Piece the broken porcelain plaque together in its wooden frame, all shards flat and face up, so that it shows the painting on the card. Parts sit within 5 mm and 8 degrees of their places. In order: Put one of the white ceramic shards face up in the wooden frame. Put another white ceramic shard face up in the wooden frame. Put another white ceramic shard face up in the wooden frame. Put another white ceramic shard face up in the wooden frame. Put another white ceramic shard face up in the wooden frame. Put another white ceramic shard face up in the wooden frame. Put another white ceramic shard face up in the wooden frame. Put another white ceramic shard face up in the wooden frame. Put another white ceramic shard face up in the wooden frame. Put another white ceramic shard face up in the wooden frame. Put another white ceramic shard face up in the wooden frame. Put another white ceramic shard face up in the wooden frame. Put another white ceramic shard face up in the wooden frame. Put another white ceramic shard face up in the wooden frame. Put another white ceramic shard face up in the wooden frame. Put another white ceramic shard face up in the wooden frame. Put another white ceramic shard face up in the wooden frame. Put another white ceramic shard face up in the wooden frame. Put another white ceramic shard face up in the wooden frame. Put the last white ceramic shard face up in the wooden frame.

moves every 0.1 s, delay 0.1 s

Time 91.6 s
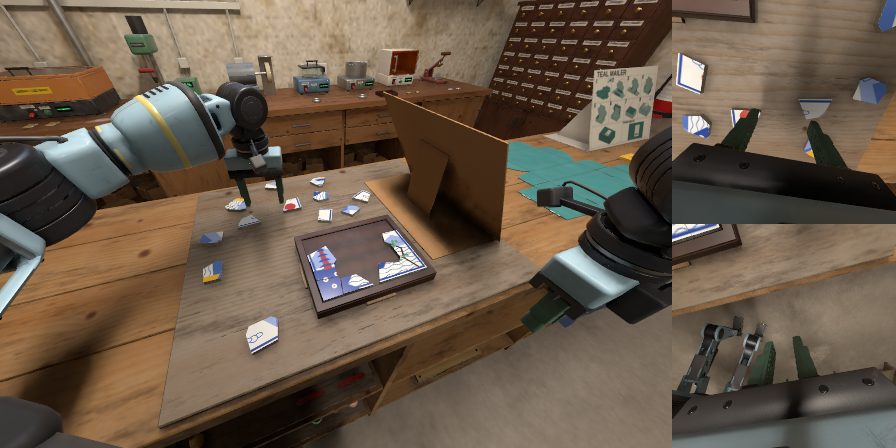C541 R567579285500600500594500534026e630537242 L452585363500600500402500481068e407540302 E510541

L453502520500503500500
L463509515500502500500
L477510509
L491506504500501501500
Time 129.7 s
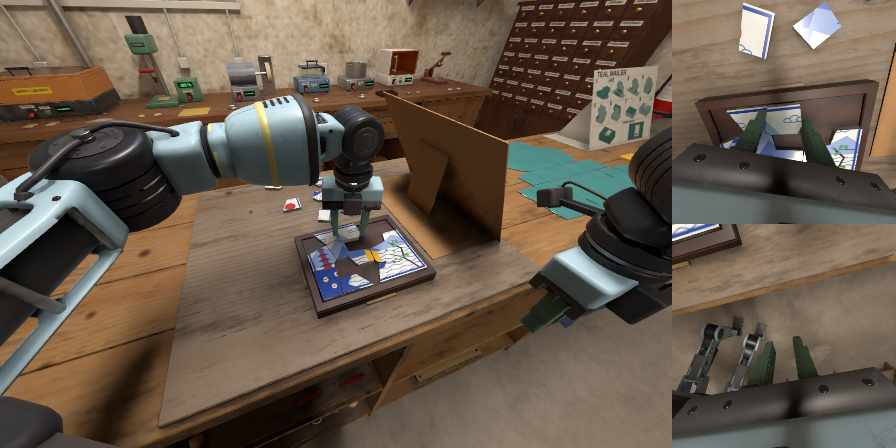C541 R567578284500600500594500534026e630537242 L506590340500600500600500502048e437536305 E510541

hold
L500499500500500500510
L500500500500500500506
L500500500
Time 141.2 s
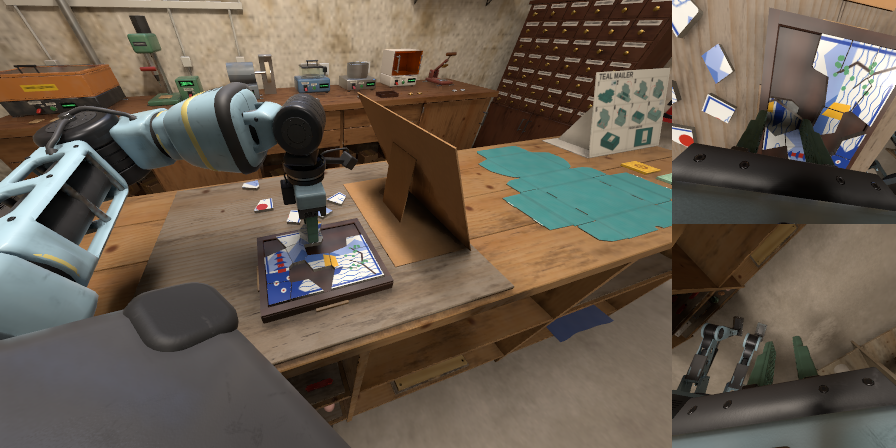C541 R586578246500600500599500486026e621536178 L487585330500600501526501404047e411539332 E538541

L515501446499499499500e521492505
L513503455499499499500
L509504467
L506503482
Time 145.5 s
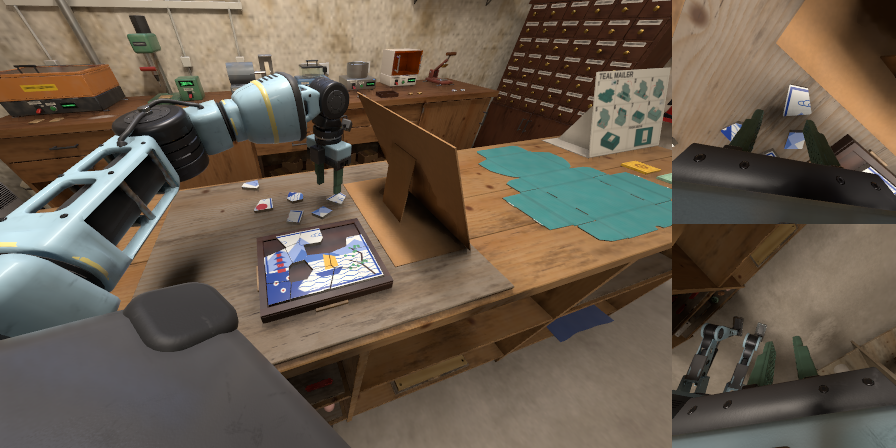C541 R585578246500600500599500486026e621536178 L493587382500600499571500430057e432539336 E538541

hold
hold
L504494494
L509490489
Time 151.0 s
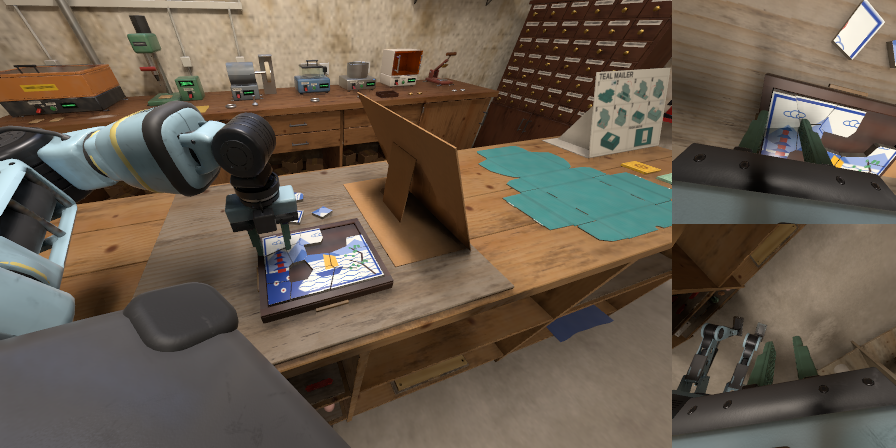C541 R586578246500600500599500486026e621536178 L467589327500600500595500531043e391543322 E538541

L500500500500500500507
hold
hold
hold
L500498500500500501500
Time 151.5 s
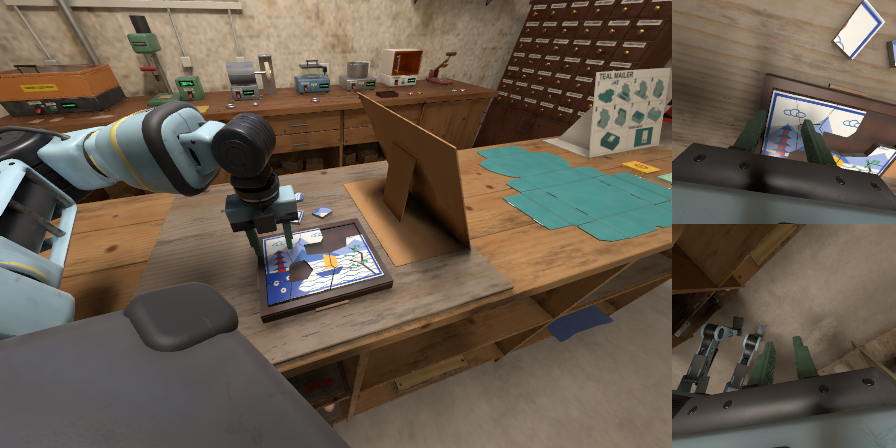C541 R586578246500600500599500486026e621536178 L467589327500600500595500531050e391543322 E538541

L500496500501500501477
L500496501
hold
L500500500
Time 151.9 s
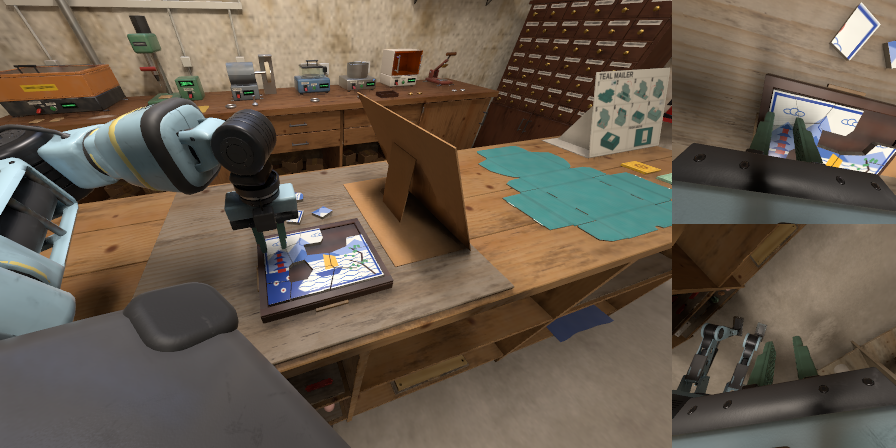C541 R586578246500600500599500486026e621536178 L467588327499600501595500531027e392542322 E538541

hold
L500504500
L500506500
L500505500
hold
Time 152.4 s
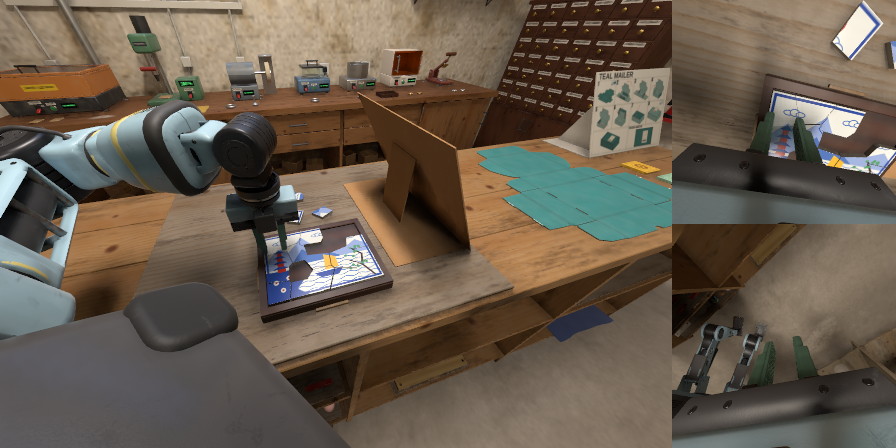C541 R586578246500600500599500486026e621536178 L467590327499600501595501531027e392543322 E538541

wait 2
L500501500
L500495500501500500500
L500488501501502501523
L503487506501510501500
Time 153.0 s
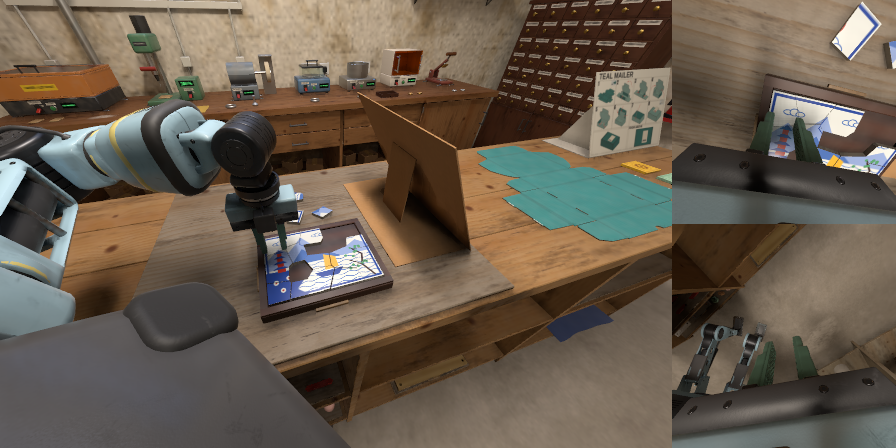C541 R586578246500600500599500486026e621536178 L467587327499600502595500530037e392542322 E538541

L507491512500520500500
L511496518499532500500e509495505
L513499523499542501500e514495508
L515499525500547501500e515497509
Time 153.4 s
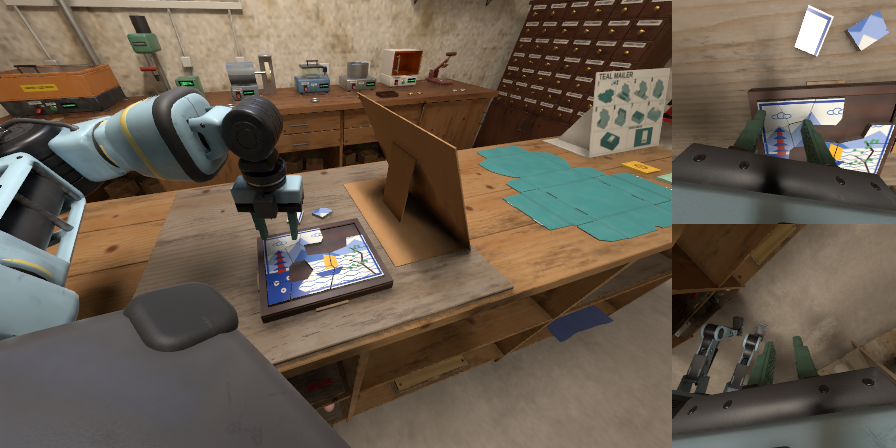C541 R586578246500600500599500486026e621536178 L471585334500600502599500486050e396540325 E538541

L515500525500548501500e516499509
L515500525500547501500e517499509
L515500525500547501500e518499509
L515500525499548501500e518497508
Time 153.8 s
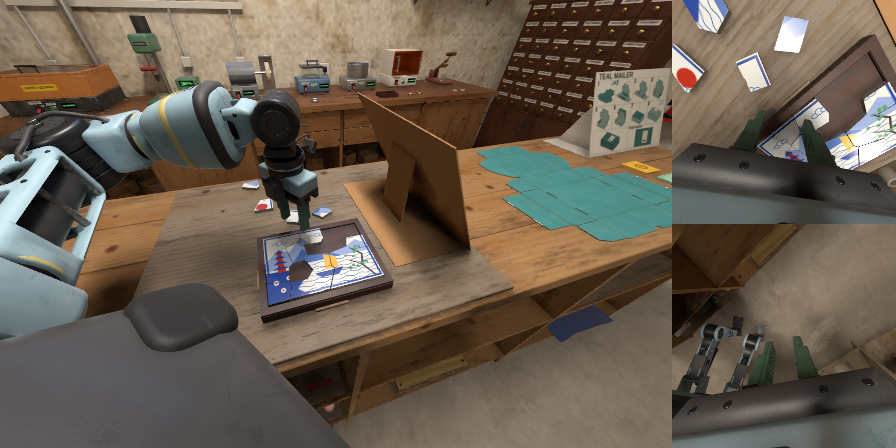C541 R586578246500600500599500486026e621536178 L477585344501600501573500431050e402540328 E538541

L515500525499548501500
L514500525500548501500
L514500526501548501500
L514500526500547501500
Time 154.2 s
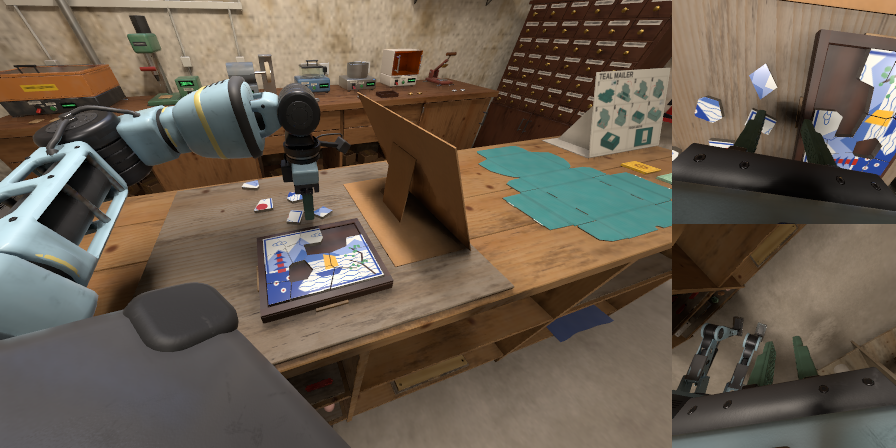C541 R586578246500600500599500486026e621536178 L484585356501600500501500400050e412540332 E538541

L515501524500545501500e521498507
L512506520501538501500e518499505
L508510514501528500500e510502503
L504508507500515500500
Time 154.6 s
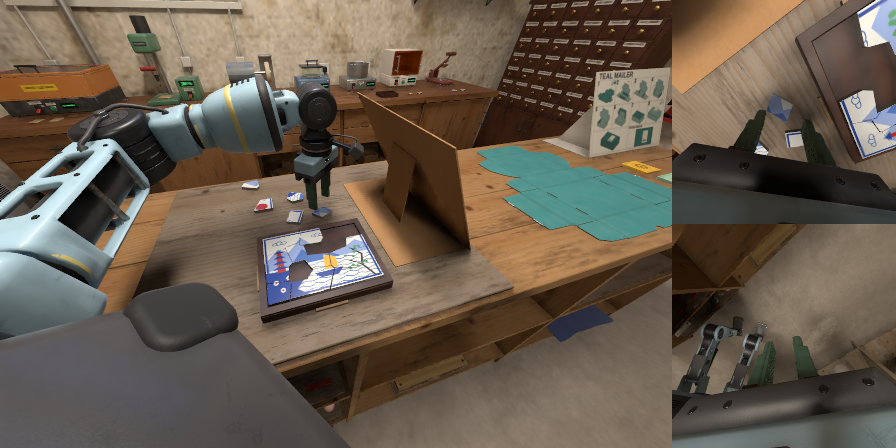C541 R585578246500600500599500486026e621536178 L489586364500600500452500413050e418539334 E538541

hold
L500500500
hold
L500502500
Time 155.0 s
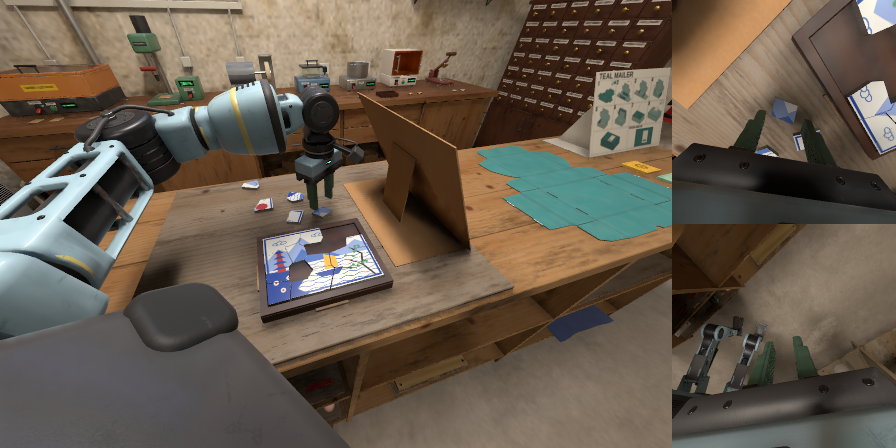C541 R585578246500600500599500486026e621536178 L489588365500600500444500417050e420540335 E538541

L500509500
L500516500
L500518500
L500514500
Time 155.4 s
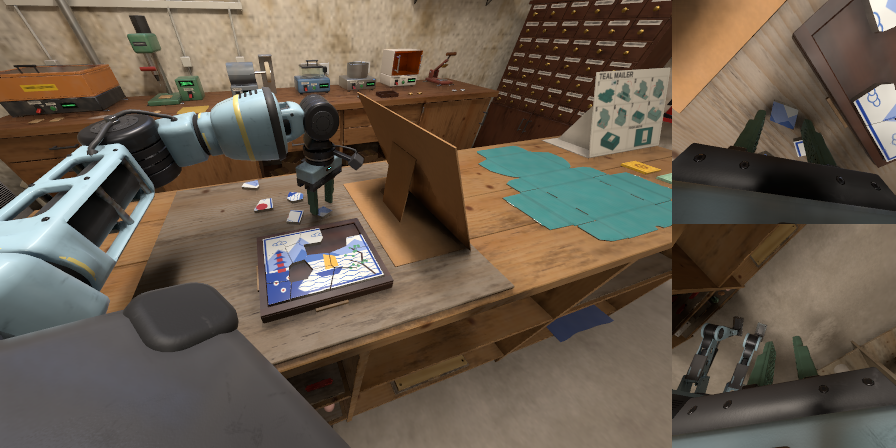C541 R585578246500600500599500486026e621536178 L489592365500600500445500417050e420541335 E538541

L500508499
L500503500
L500500500500501500500
L500500500500501500460
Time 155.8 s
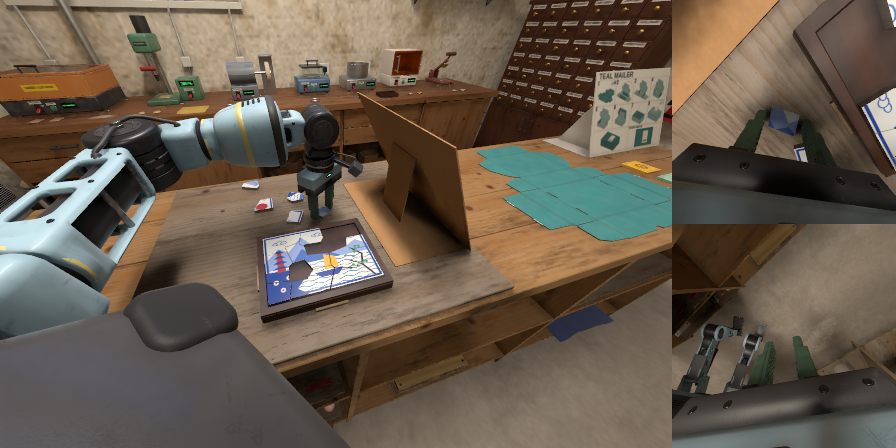C541 R585578246500600500599500486026e621536178 L489595365500600500445500417050e420543335 E538541

L500500500500500500460
L500500500500500500460
L500500500500500500490
L500500500500500500490
L500500500500500500490
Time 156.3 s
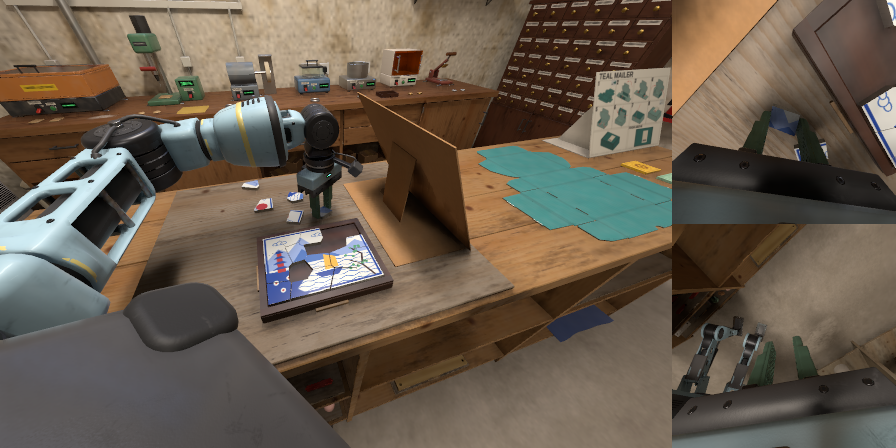C541 R585578246500600500599500486026e621536178 L489595365500600500444500417037e420543335 E538541

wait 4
L500488500501500501500
L500477500501498501500
L500475496501491501500
L500481490500482500500
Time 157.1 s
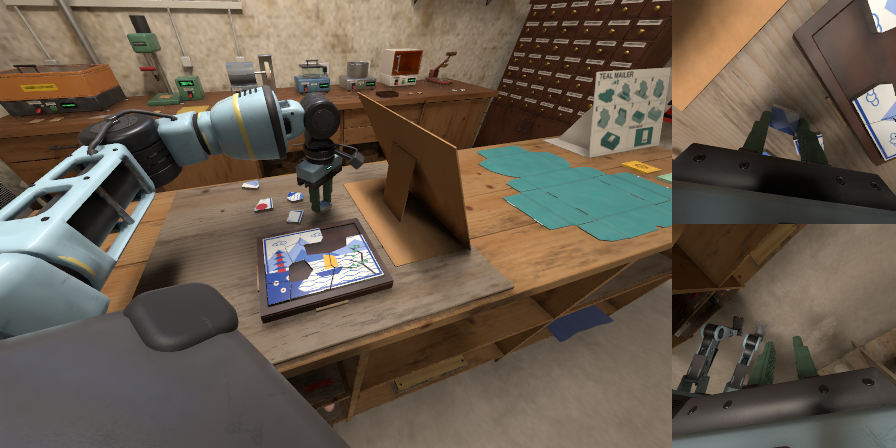C541 R585578246500600500599500486026e621536178 L489588365499600501449500414037e420541335 E538541

L500488485500471500500e496492499
L499496481500462500500e494494498
L499499478500458499500e493498498
L499501478500458499500e493501499
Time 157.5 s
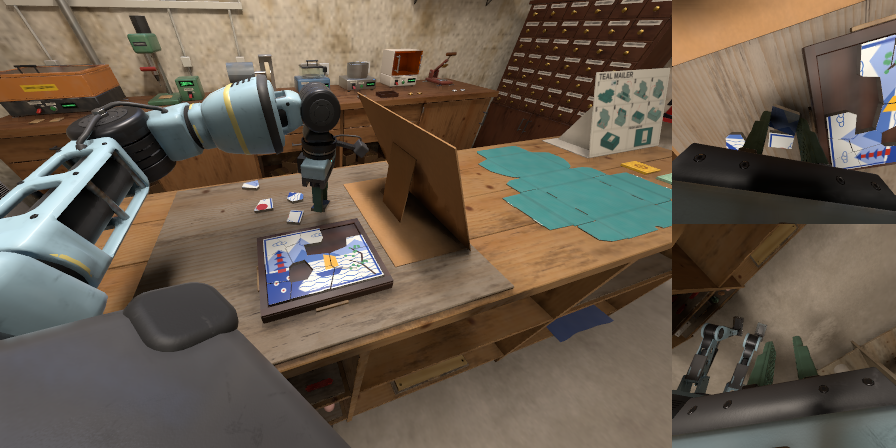C541 R586578246500600500599500486026e621536178 L489585358498600501490501401037e419539334 E538541

L500501478500458499500e494498497
L500500478500457499500
L499499478500457499500
L499500479500457499500
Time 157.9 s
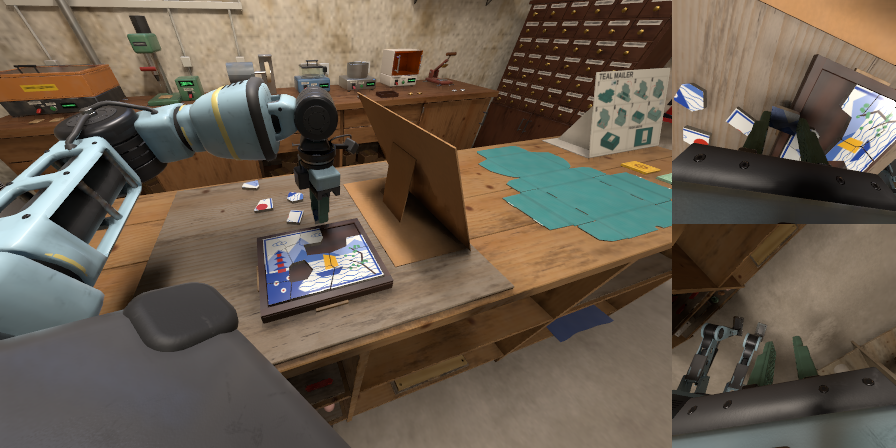C541 R586578246500600500599500486026e621536178 L489585349499600500551501414037e416538333 E538541

L500500479500457499500
L500500478500458499500e496497498
L500500478500458499500e495495498
L499500479500457499500
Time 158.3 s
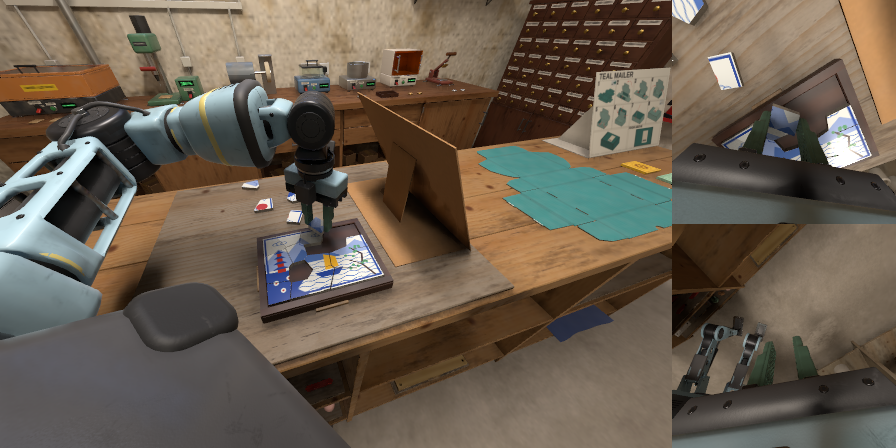C541 R586578246500600500599500486026e621536178 L489585339499600500592500460037e414538333 E538541

L499500479500457499500
L500501479500459499500
L500502483500466500500
L500504488500476500500e501498500
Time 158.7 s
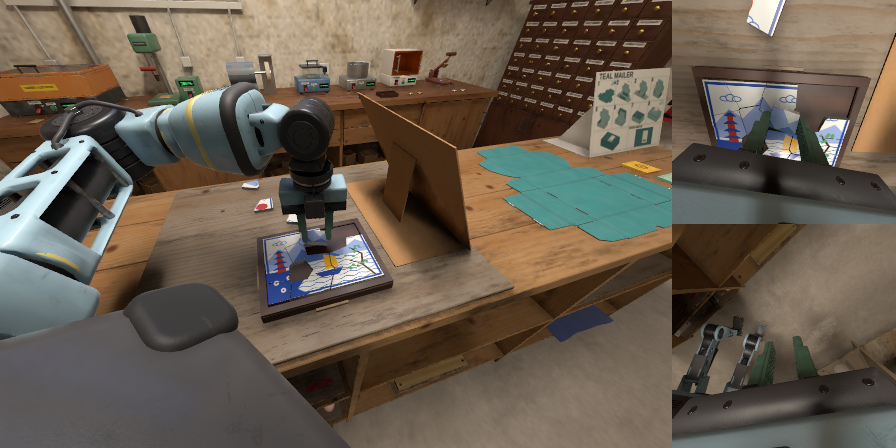C541 R586578246500600500599500486026e621536178 L489585330500600500598500520037e413537332 E538541

L500503493500487500500e500498500
Re499498500 Le499498500
hold
hold
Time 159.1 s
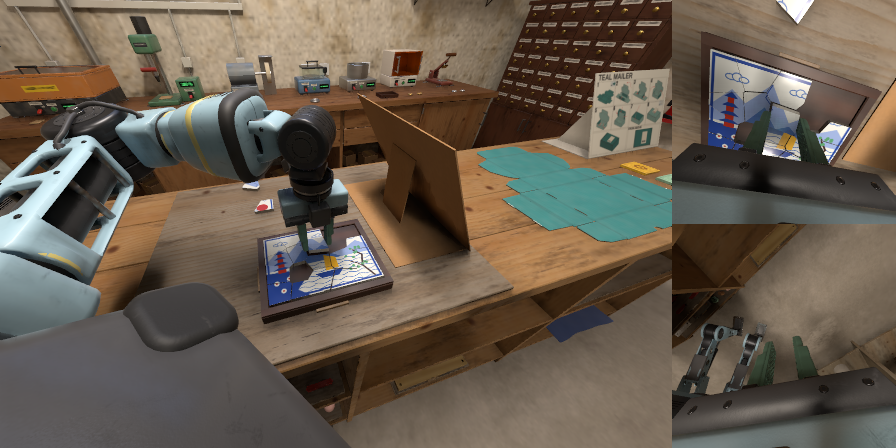C541 R586578246500600500599500486026e621535178 L489587328500600500593501536037e413537332 E538541

L500501500
L500503499
L500503499
L500502500
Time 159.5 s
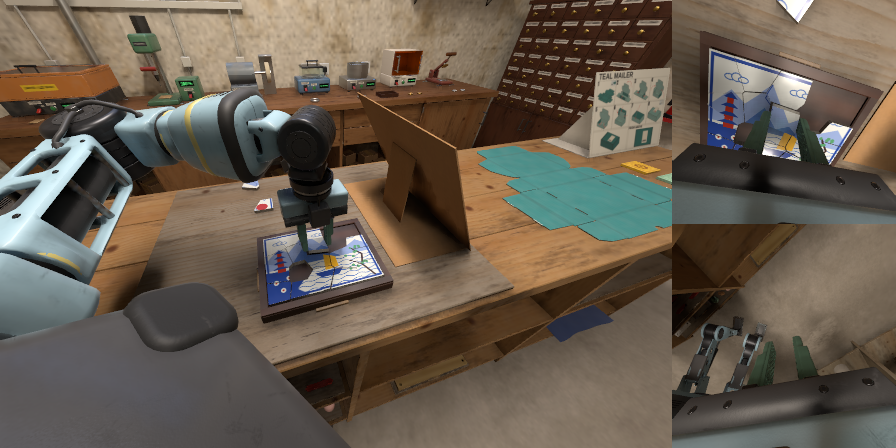C541 R586578246500600500599500486026e621535178 L489587328500600500593501536037e413537332 E538541

L500503500
L499505500
L498505500
L498503500
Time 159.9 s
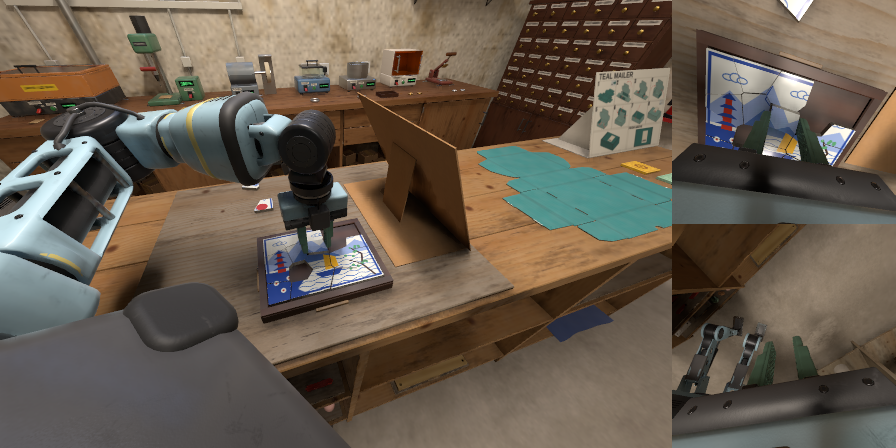C541 R586578246500600500599500486026e621535178 L488589328499600500593501536037e413538332 E538541

hold
hold
hold
L500500500500500500510
L500500500500500500506
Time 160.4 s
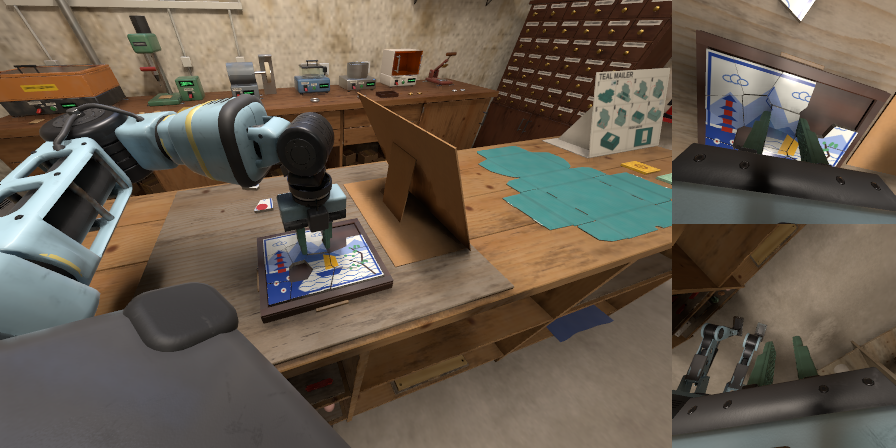C541 R586578246500600500599500486026e621535178 L488589328499600500593501536040e412538332 E538541

hold
hold
L500499500
L500496500501500500500
L500495501502500500477
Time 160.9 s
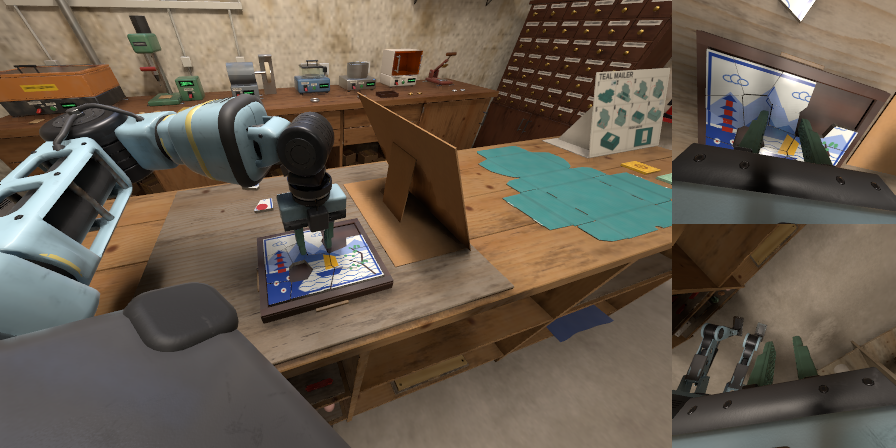C541 R586578246500600500599500486026e621535178 L488589328499600500593501536043e412538332 E538541

hold
hold
hold
L500502500
L500506499
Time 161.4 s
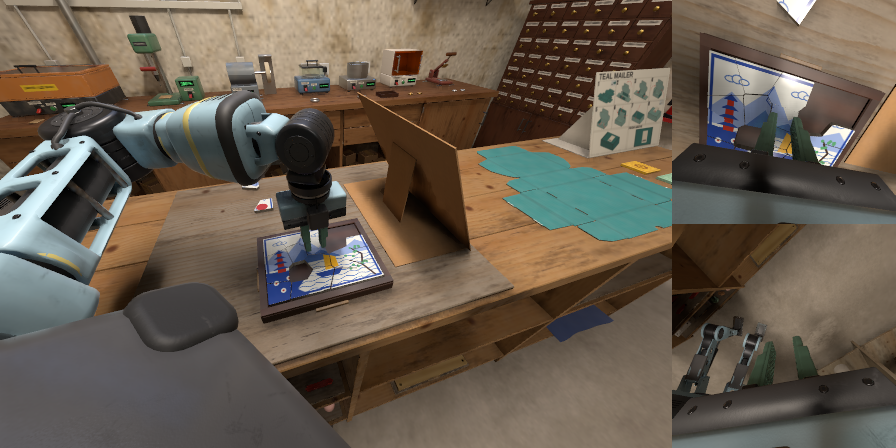C541 R586578246500600500599500486026e621535178 L488588328499600501593500536020e412537332 E538541

L500506499
L500503500
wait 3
L500500501
L500494501501500500500
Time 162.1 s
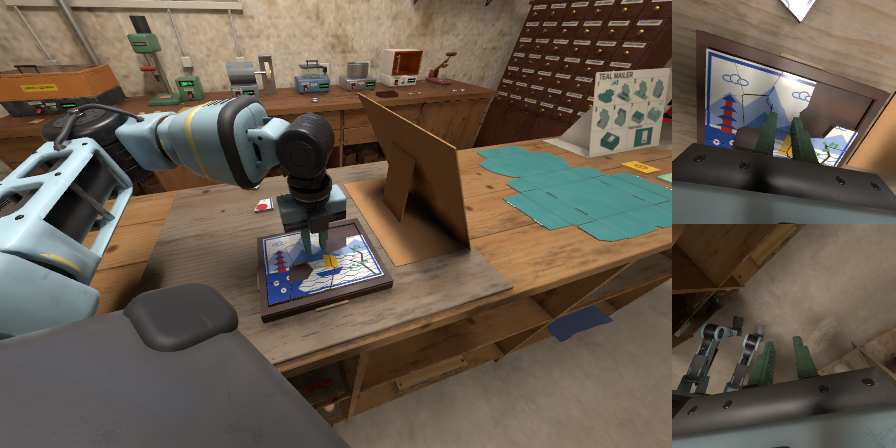C541 R586578246500600500599500486026e621535178 L488590328499600501593500536020e412538332 E538541

L499488502502502500536
L497487508501509501500
L494491517500519501500
L490496528499530501500
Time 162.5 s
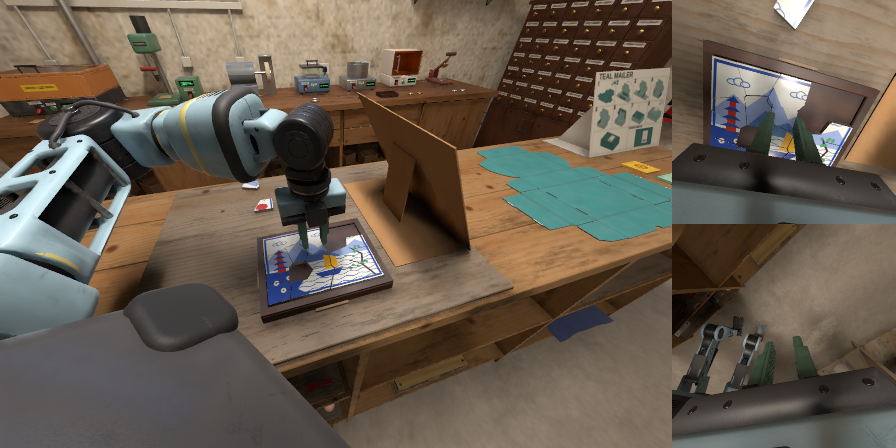C541 R586578246500600500599500486026e621535178 L487586329499600503595500531034e412537332 E538541

L487499536499538500500e487503495
L486500538499541500500e490503496
L486500538500542501500e492503497
L486501538500542501500e495502498
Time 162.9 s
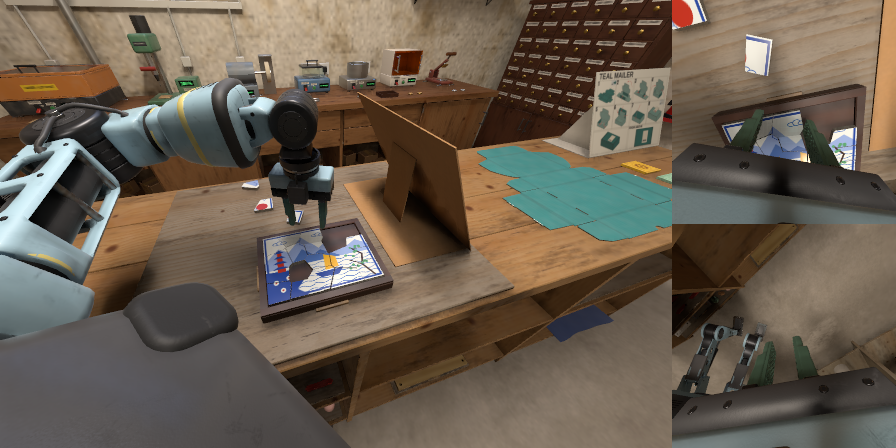C541 R586578246500600500599500486026e621535178 L482584343501600502598499480056e407538330 E538541

L487500539500542501500
L487500539500542501500
L486500538500542502500
L486500538500542502500
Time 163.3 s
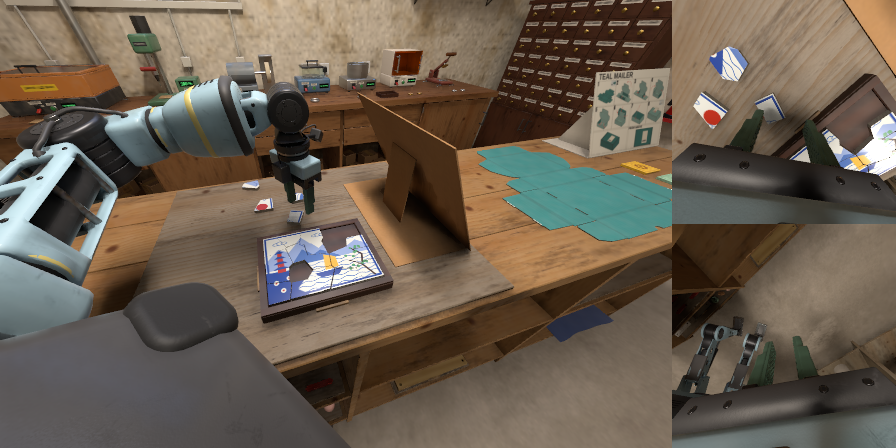C541 R586578246500600500599500486026e621535178 L476585362501600500562499422056e407540330 E538541

L487500538500542502500
L487501537500541501500e509498504
Re500504502 L489506531500535501500e508497503
L491510523500526501500e507500502
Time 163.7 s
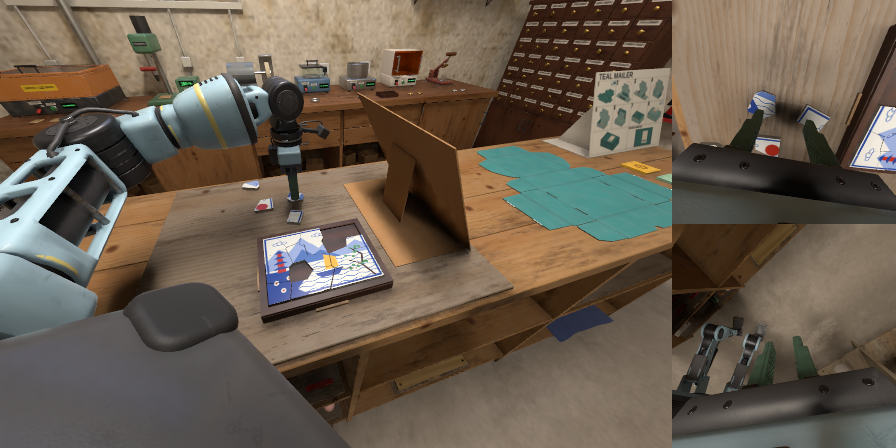C541 R586578246500600500599500486026e621535178 L471585376501600500513499401056e409540331 E538541

L496508512500514501500e504503501
L500502504501505500500
L500500501
hold
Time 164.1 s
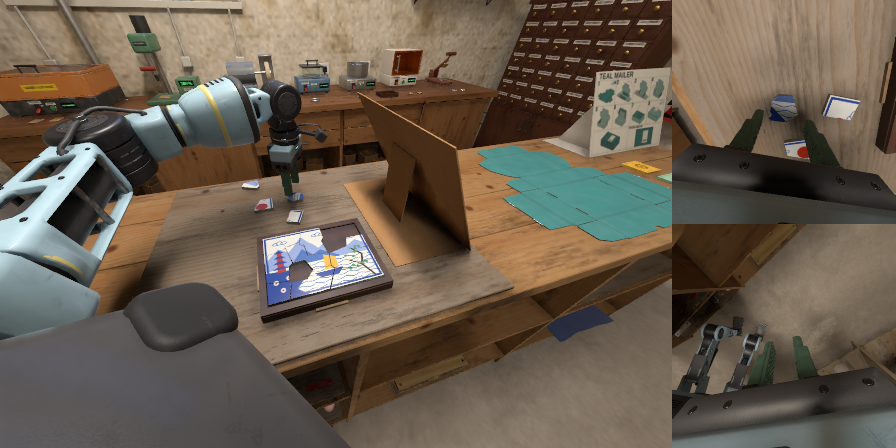C541 R586578246500600500599500486026e621536178 L468588382500600500488500401056e411540332 E538541

L500502500
L500509499
L500516499
L500518500
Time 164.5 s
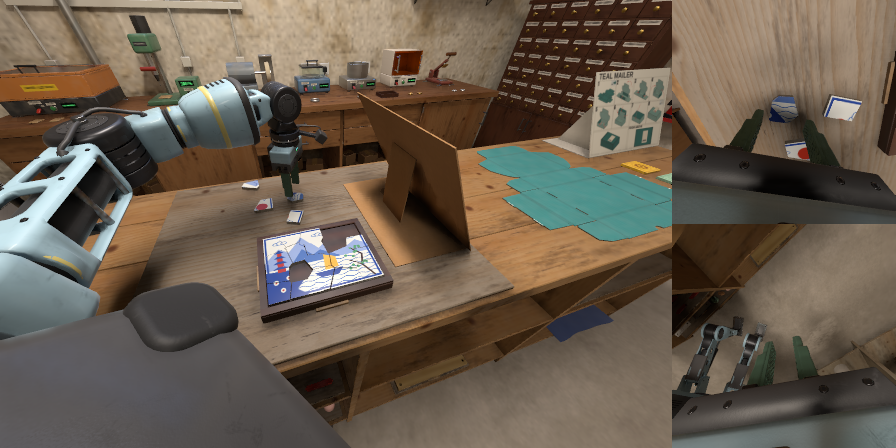C541 R586578246500600500599500486026e621536178 L468590382500600500488500401056e411542332 E538541

L501515500
L500508500
L500502500
hold
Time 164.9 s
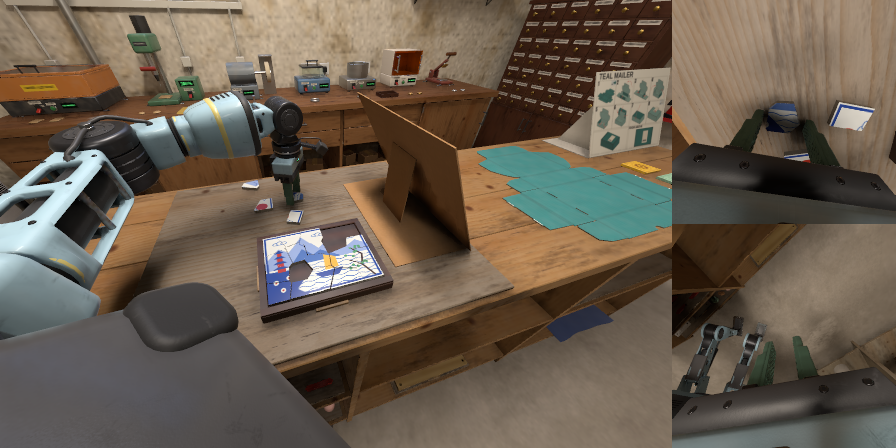C541 R586578246500600500599500486026e621536178 L468595382500600500488500401056e411543332 E538541

L500500500500500500460
L500500500500500500460
L500500500500500500460
L500500500500500500490
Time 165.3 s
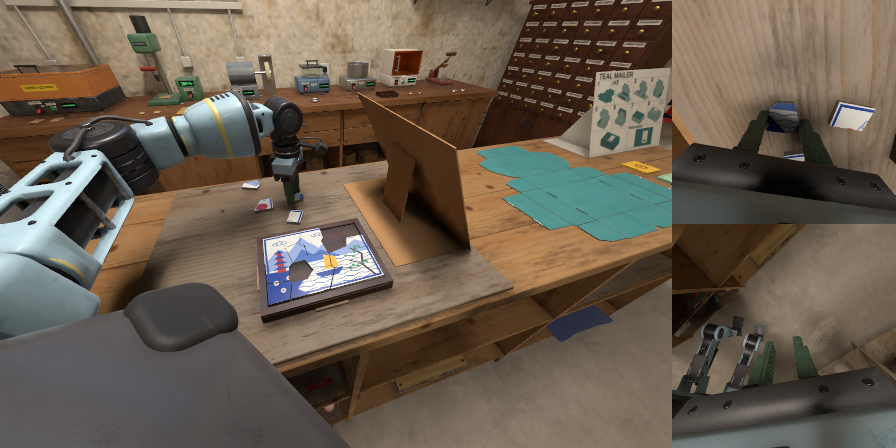C541 R586578246500600500599500486026e621536178 L468595382500600500488500401043e411543332 E538541

L500500500500500500490
L500500500500500500490
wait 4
L500488500500500501500
L500477498500498502500
L502474489500491501500
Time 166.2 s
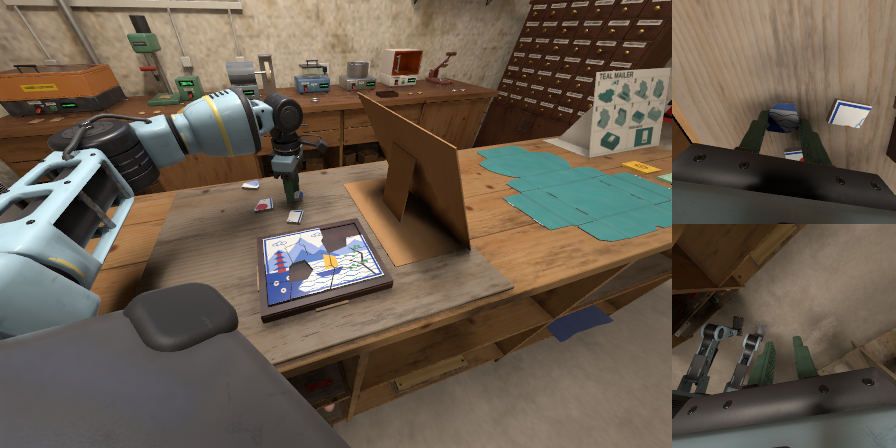C541 R586578246500600500599500486026e621536178 L468591382499600500490500401043e411541332 E538541

L505480477500483500500
L507488464500472499500
Re500500499 L509496454500464499500e485497493
L510500449500461499500e485497493
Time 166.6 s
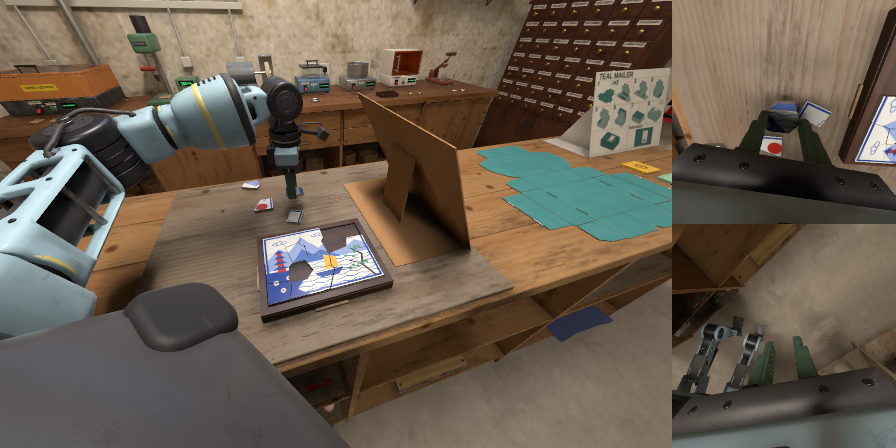C541 R586578246500600500599500486026e621536178 L471585368499600500528501404043e406540330 E538541

L510501448500461499500
L510501448500460499500
L511501448500460499500
L511500449499461498500
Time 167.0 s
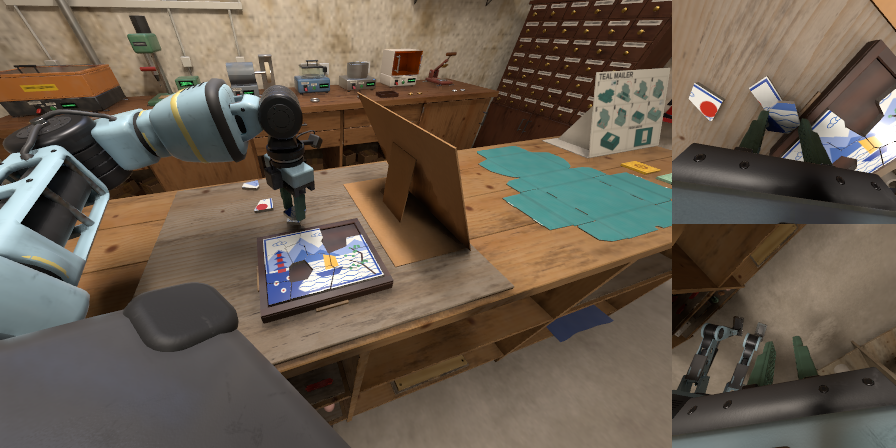C541 R586578246500600500599500486026e621536178 L476585346499600501576501435043e403540328 E538541

L510500450499461498500e500495499
L510501451500462499500
L510501451500462499500
L510501454499465499500
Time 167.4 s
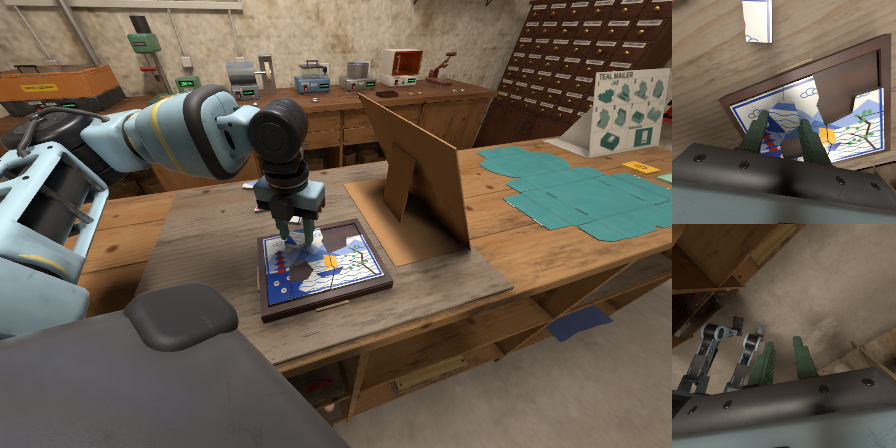C541 R586578246500600500599500486026e621536178 L479585327500600501598501480043e403539329 E538541

L508503462499471499500
L505504474500480499500
L502503487500490499500
L501501497499497500500
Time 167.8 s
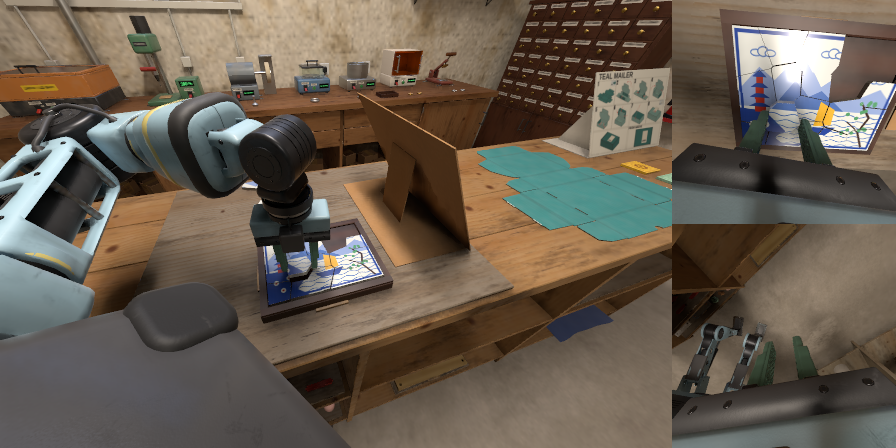C541 R586578246500600500599500486026e621536178 L482586313500600501598500517043e408537331 E538541

hold
hold
L500502499
L500503499
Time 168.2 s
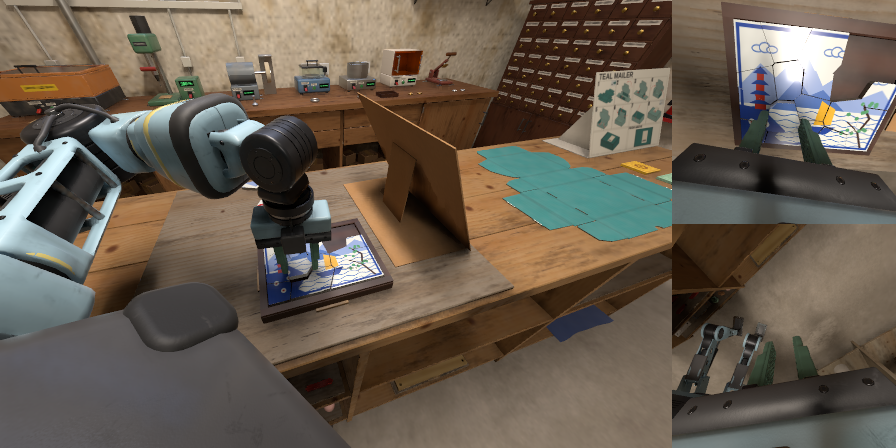C541 R586578246500600500599500486026e621536178 L482587313500600500598500518043e408537331 E538541

hold
L500502500
L500505500
L499507500e499499499
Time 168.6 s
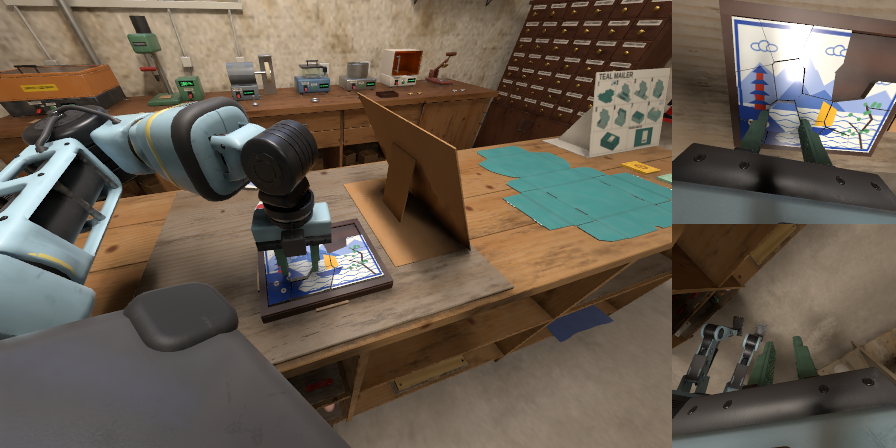C541 R586578246500600500599500486026e621536178 L482588313500600500598500518043e408538331 E538541

L499505500
L500501500
hold
hold
L500500500500500500510
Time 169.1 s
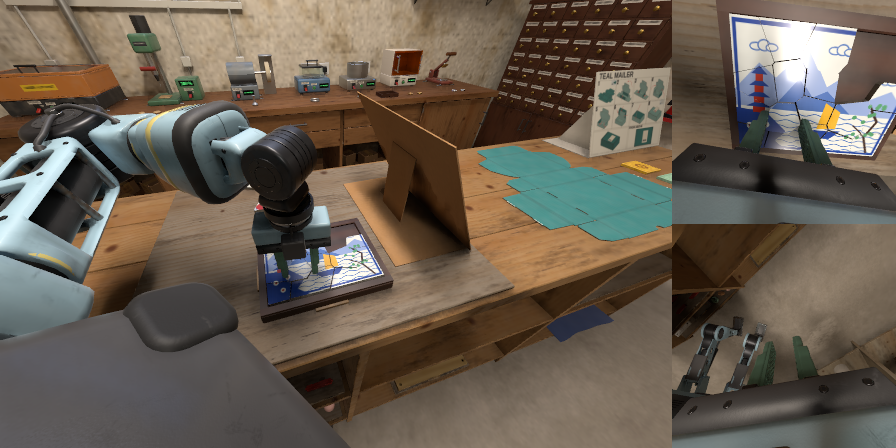C541 R586578246500600500599500486026e621536178 L482589313500600500598500518043e408537331 E538541

L500500500500500500507
hold
hold
hold
L500498500501500500500
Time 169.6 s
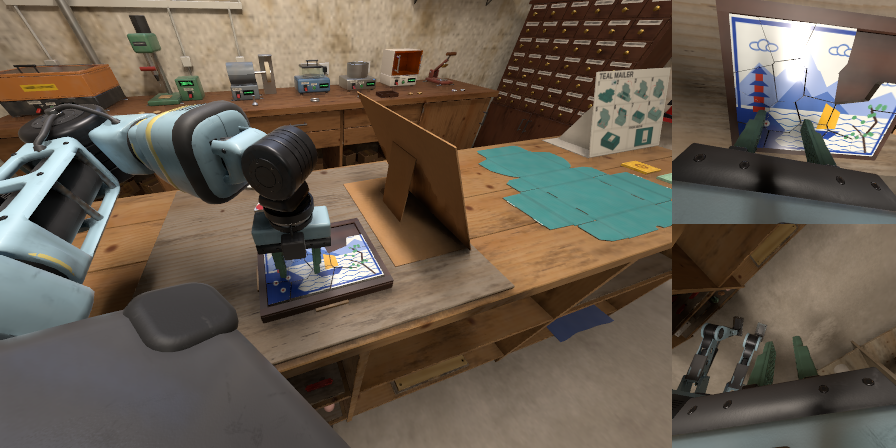C541 R585578246500600500599500486026e621536178 L482589313500600500598500518050e408537331 E538541

L500496500501500500477
hold
hold
hold
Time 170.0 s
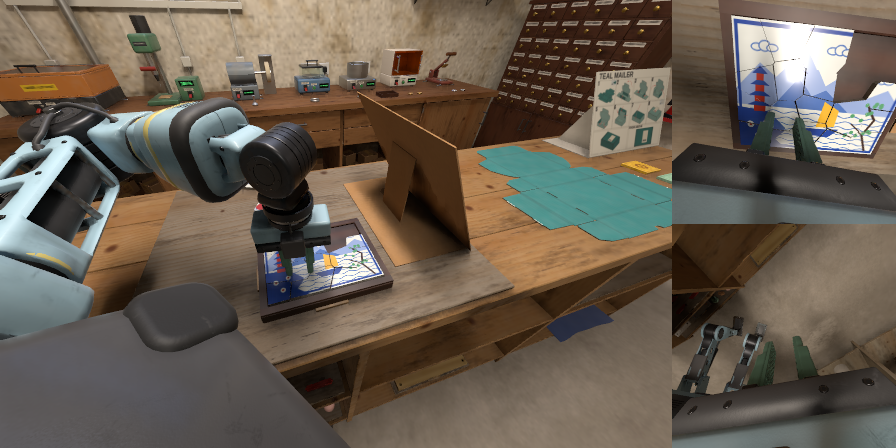C541 R585578246500600500599500486026e621536178 L482588313500600501598500518027e408537330 E538541

hold
L500503500
L500506500
hold
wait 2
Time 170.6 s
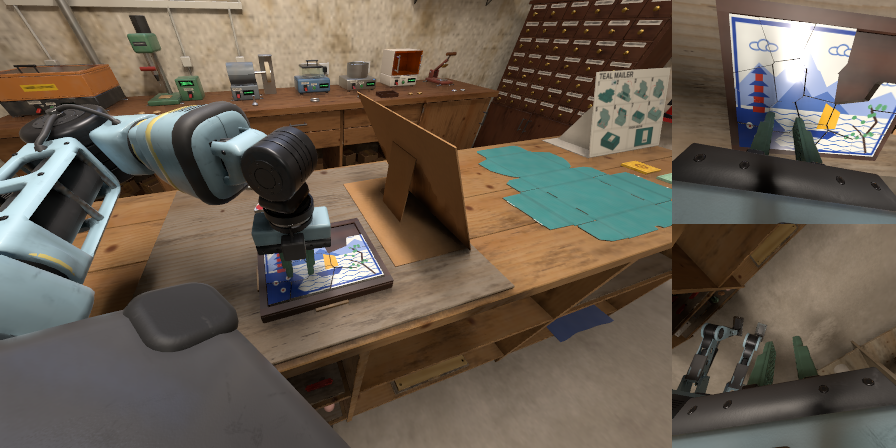C541 R585578246500600500599500486026e621536178 L482589313500600501598500518027e408537331 E538541

L500501500
L500495500501500500500
L499488502501500500536
L494487511501499500500
L487491522
L480496535500498500500
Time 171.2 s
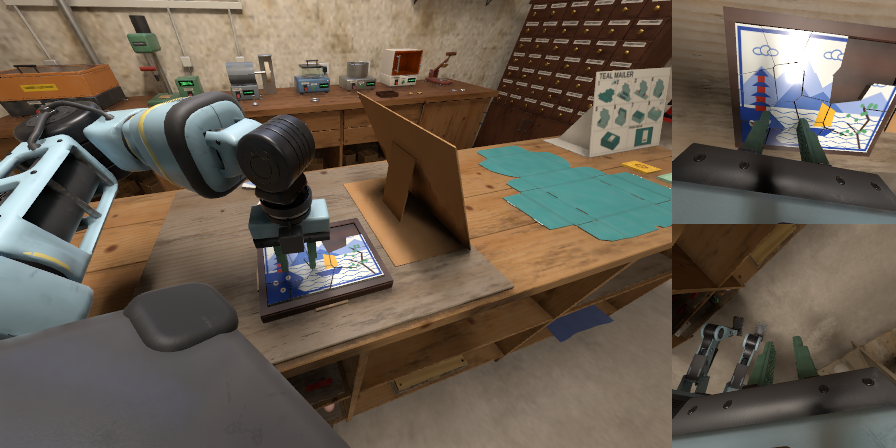C541 R585578246500600500599500486026e621536178 L481586315500600502598500518045e407537330 E538541

L474499545500496500500
L471500549500496501500
L471500549500496501500
L472500549500496500500e484503489
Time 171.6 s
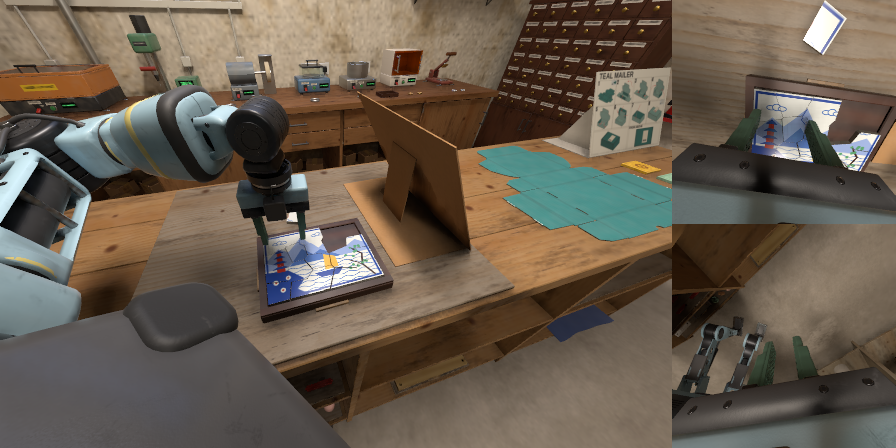C541 R585578246500600500599500486026e621536178 L471585332500600501597500523063e396540325 E538541

L471500549500496500500e488502492
L471500550500496501500e493502495
L471501550500496501500e497502498
L472500550501497500500
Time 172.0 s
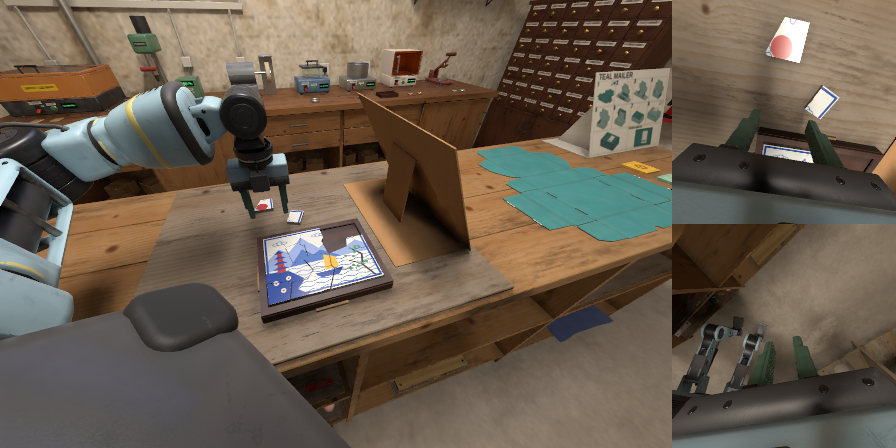C541 R586578246500600500599500486026e621536178 L459585353500600500596500528063e390542321 E538541

L472500550501497500500
L472500549500496501500
L472500550500496501500
L473500550500496500500e517495510
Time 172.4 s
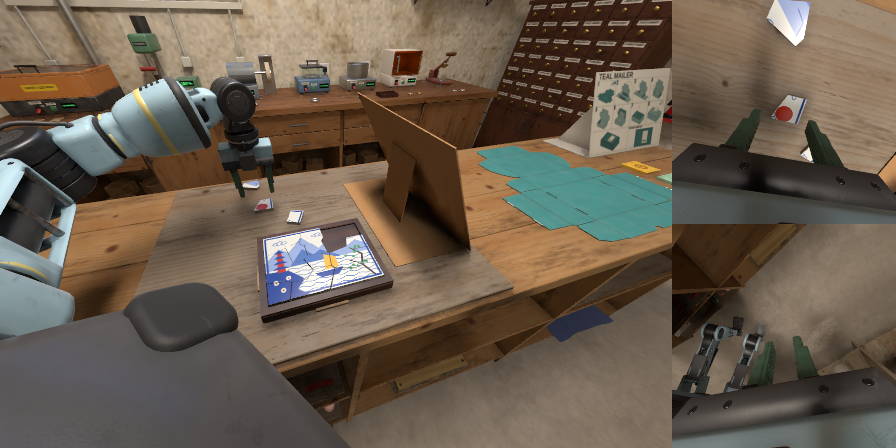C541 R586578246500600500599500486026e621536178 L444585377500600500594500534063e393542323 E538541

L474501548501496500500e521494512
L478505540501497501500e520496511
L484510529
L493507516
